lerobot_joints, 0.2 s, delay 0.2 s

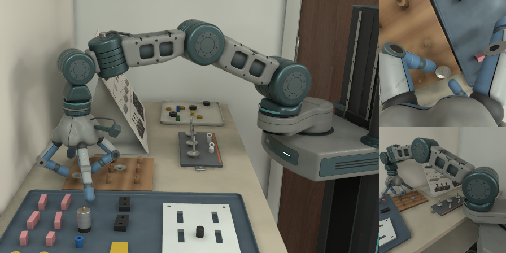R joints -28 24 59 47 -1 74 4, 733 117 20, 0 0 -100, 100 2 0, 42, tips 0 -31 128, 124 0 138, 0 30 127, -124 0 138. Torso joints 548. Base. Camera 873 1170 504, -34 -89 -32, -94 34 4
{"j1.pos": -28.4, "j2.pos": 24.5, "j3.pos": 58.7, "j4.pos": 47.2, "j5.pos": -0.9, "j6.pos": 74.0, "j7.pos": 3.6, "grip.pos": 26, "thumb_x.pos": 0.0, "thumb_y.pos": -30.9, "thumb_z.pos": 127.9, "index_x.pos": 124.4, "index_y.pos": 0.0, "index_z.pos": 137.6, "middle_x.pos": 0.0, "middle_y.pos": 30.4, "middle_z.pos": 127.3, "ring_x.pos": -124.3, "ring_y.pos": 0.0, "ring_z.pos": 137.9, "t1.pos": 548.3, "forward.pos": 0.0, "left.pos": 0.0, "turn_left.pos": 0.0}

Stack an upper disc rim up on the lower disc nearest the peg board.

{"j1.pos": -28.5, "j2.pos": 24.6, "j3.pos": 59.0, "j4.pos": 47.6, "j5.pos": -0.9, "j6.pos": 73.3, "j7.pos": 3.6, "grip.pos": 27, "thumb_x.pos": 0.0, "thumb_y.pos": -30.2, "thumb_z.pos": 127.1, "index_x.pos": 124.4, "index_y.pos": 0.0, "index_z.pos": 137.7, "middle_x.pos": 0.0, "middle_y.pos": 30.5, "middle_z.pos": 127.2, "ring_x.pos": -123.9, "ring_y.pos": 0.0, "ring_z.pos": 138.3, "t1.pos": 548.4, "forward.pos": 0.1, "left.pos": 0.0, "turn_left.pos": 0.0}
